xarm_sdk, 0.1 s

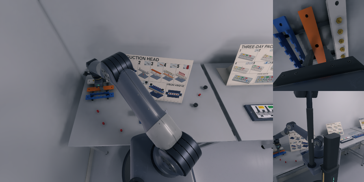R 536 390 25, 0 0 -100, 100 9 0, 36. Base. Head -2 56. Camera 13 153 743, 56 -2 -83, -3 -100 0
arm.set_servo_cartesian([535.6, 389.8, 24.9, 179.8, 0.0, 95.3])
arm.set_gripper_position(276)
base.move(0.0, 0.0, 0.0)
head.move(-1.9, 56.0)

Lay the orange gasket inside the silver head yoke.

arm.set_servo_cartesian([535.4, 389.7, 24.8, 179.8, 0.0, 95.3])
arm.set_gripper_position(192)
base.move(0.0, 0.1, 0.0)
